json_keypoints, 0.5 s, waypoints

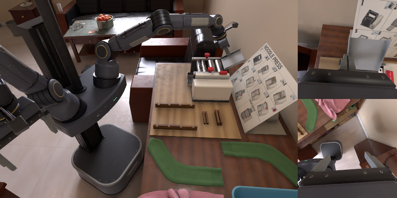R 363 -405 394, 0 0 -100, 0 -100 0, 110. L 632 601 187, 47 21 -85, 42 -91 1, 3. Base. Camera 766 -461 786, -41 59 -69, 85 52 -6
{"right": {"points": [363.6, -405.4, 513.9, 363.3, -340.4, 394.0, 363.3, -470.4, 393.9]}, "left": {"points": [574.5, 576.3, 289.7, 636.3, 591.2, 187.2, 626.7, 611.6, 186.9]}, "base": [0.0, 0.0, 0.000]}

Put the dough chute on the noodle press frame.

{"right": {"points": [363.6, -405.4, 513.9, 363.4, -340.3, 393.9, 363.4, -470.3, 393.8]}, "left": {"points": [574.9, 576.0, 289.8, 639.2, 585.1, 187.4, 624.2, 617.2, 186.9]}}
